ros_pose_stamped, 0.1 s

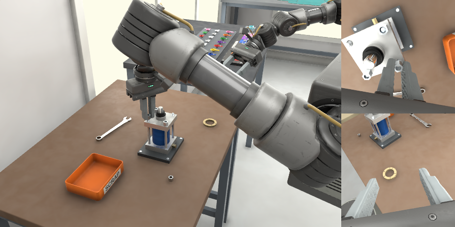R 513 -226 156, 22 84 -50, 97 -26 0, 66. L 570 164 139, 0 0 -100, 33 94 0, 12. Base. Camera -3 776 658, 53 -67 -53, -78 -62 0
right_pose: {position: {x: 0.5128, y: -0.2256, z: 0.1558}, orientation: {x: -0.687, y: -0.527, z: -0.397, w: 0.304}}
right_gripper: {position: 0.0660}
left_pose: {position: {x: 0.5696, y: 0.1640, z: 0.1393}, orientation: {x: 0.168, y: 0.986, z: -0.001, w: 0.000}}
left_gripper: {position: 0.0120}
base: {forward: 0.0000, left: 0.0000, turn_left: 0.000}

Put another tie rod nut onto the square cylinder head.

right_pose: {position: {x: 0.5130, y: -0.2257, z: 0.1556}, orientation: {x: -0.687, y: -0.528, z: -0.396, w: 0.304}}
left_pose: {position: {x: 0.5696, y: 0.1643, z: 0.1335}, orientation: {x: 0.168, y: 0.986, z: -0.001, w: 0.000}}
left_gripper: {position: 0.0004}
base: {forward: -0.0001, left: 0.0000, turn_left: 0.000}
